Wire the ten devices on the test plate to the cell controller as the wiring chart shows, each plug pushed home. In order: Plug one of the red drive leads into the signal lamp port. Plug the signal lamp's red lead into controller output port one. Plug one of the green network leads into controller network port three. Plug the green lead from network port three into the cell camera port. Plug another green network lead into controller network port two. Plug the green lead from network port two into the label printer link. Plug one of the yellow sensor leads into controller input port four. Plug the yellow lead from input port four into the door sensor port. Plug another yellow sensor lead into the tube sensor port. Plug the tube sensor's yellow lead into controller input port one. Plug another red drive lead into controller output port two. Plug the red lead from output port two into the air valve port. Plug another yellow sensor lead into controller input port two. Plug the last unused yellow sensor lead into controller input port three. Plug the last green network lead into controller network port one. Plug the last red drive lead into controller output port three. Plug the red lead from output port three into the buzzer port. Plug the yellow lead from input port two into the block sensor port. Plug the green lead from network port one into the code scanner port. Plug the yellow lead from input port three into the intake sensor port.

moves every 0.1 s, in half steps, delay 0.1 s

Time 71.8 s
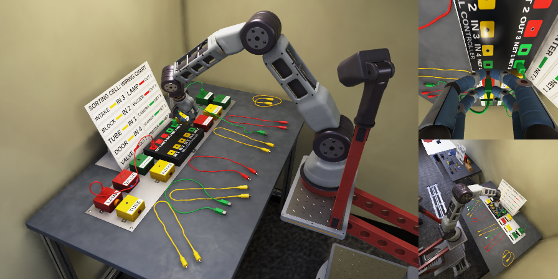C536 R474700562518591538409500542005t518490647i518511646m482512647r482488647e538592511

R500504500
Rr500521491
Rm500478490
Rr500521490
Rr500522490
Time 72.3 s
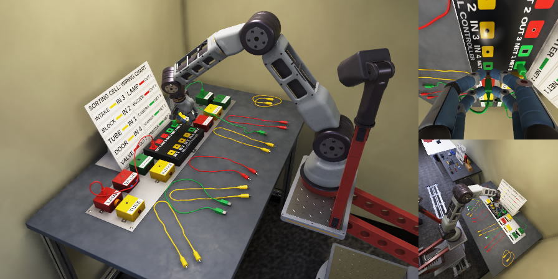C536 R474701562517591538409500542005t518490647i518511646m482512647r482487647e537593511

Rm500478489
Rm500477489r500522489
R500510500502500498500r500523489
R500520500
R500532500502500496500
R500534500504500496500m500476488r500524488
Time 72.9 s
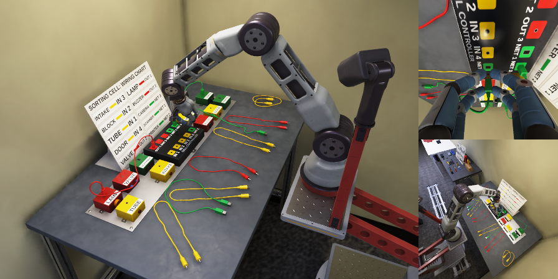C536 R474703562518590539409500542005t518490647i518511646m482512647r482488647e536594511

R500530500
R500522500
R500518500m500475488r500525488
R500514500
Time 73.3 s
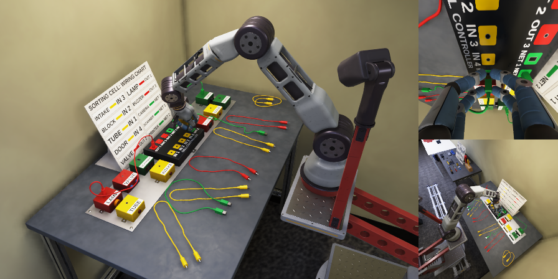C536 R474710562520589541409501542005t518490647i518511646m482512647r482488647e533597512

R500508500m500475487r500525487
R500508500m500474487
Rr500526487
hold
